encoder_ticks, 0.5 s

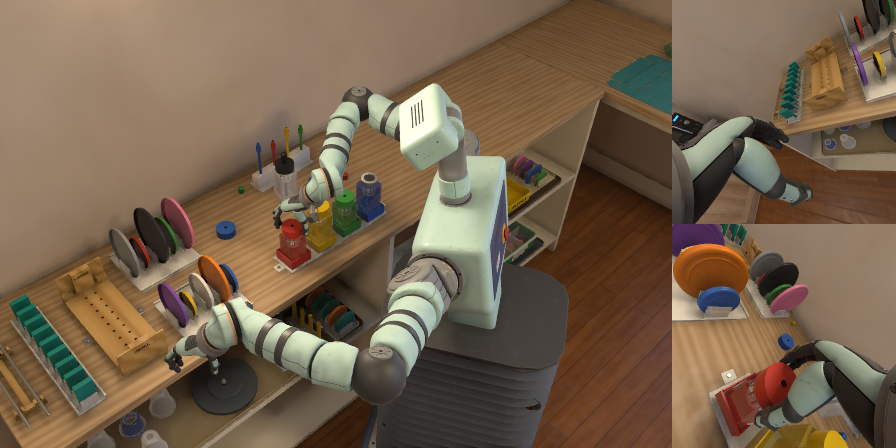R joints 98 47 -81 123 91 -112 145, 473 -57 116, 0 1 -100, 99 -16 0, 64, tips 12 1 105, 20 78 105, 5 78 105. L joints 66 114 -57 111 105 -57 48, 485 465 201, 0 0 -100, -99 -14 0, 60, tips 13 -3 104, 20 -75 105, 6 -76 105. Torso joints 187. Base. Camera -23 1183 1361, 21 -70 -68, -96 -29 0
3163,2584,1131,3446,3088,773,3692,64,12,1,105,20,78,105,5,78,105,2797,3351,1400,3313,3246,1399,2598,60,13,-3,104,20,-75,105,6,-76,105,187,0,0,2048

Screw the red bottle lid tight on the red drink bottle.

2983,2713,1298,3441,2983,1224,2773,64,12,1,105,20,78,105,5,78,105,2797,3350,1399,3312,3246,1399,2596,60,13,-2,105,20,-75,105,6,-76,105,187,0,0,2048
